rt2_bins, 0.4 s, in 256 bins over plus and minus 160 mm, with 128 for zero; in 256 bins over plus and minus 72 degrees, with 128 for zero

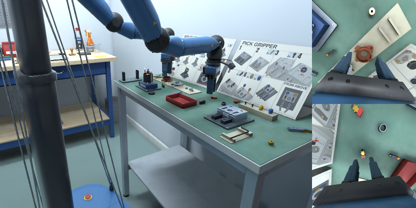R 577 -300 41, 0 0 -100, -94 -34 0, 32. L 626 56 56, 0 0 -100, 90 43 0, 70. Base. Camera -353 -926 380, 63 69 -36, 74 -67 1

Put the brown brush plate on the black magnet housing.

0 128 128 128 128 128 128 167 128 127 112 128 128 128 64 128 128 128
